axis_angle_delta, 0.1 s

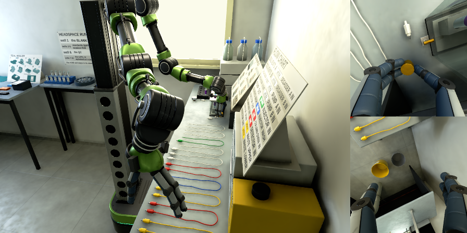R 342 -879 322, 17 -27 -95, 91 -33 26, 126, tips 0 -75 146, 12 74 147, -12 74 147. L 558 106 68, 0 2 -100, 50 87 2, 18, tips 0 18 144, 12 -17 146, -12 -17 146. Base. Camera 458 -1247 757, -13 87 -47, 99 13 -3

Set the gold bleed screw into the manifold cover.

right position: 0.0 0.0 0.0
left position: 0.2 1.8 6.7; rotation: -0.03 0.02 1.00 6.1; gripper: 0.3; thumb: 0.0 -1.8 -0.8; index: 0.0 1.5 -0.6; middle: 0.0 1.5 -0.6
base: 0.0 0.0 0.0
